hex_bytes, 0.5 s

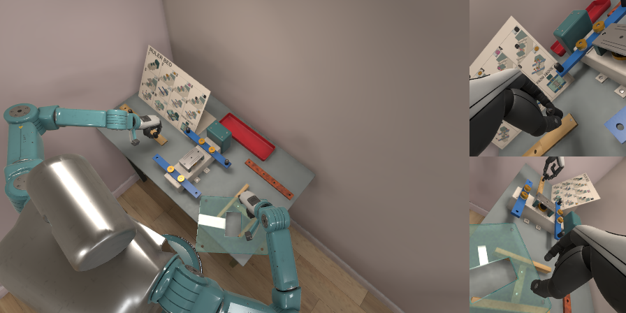R 108 948 255, 0 100 0, -48 0 88, 25, tips 15 19 124, 15 75 126, 6 43 74. L -274 982 581, 0 100 1, -70 0 -71, 6, tips 15 -31 124, 16 -59 126, 7 -45 63. Base. Camera 1120, 6 90 44, 100 -7 0

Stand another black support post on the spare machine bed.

800800800800800800BC1800800800800800800800800800DD08C87107F380E895FFF800800800800800800800800800800800800
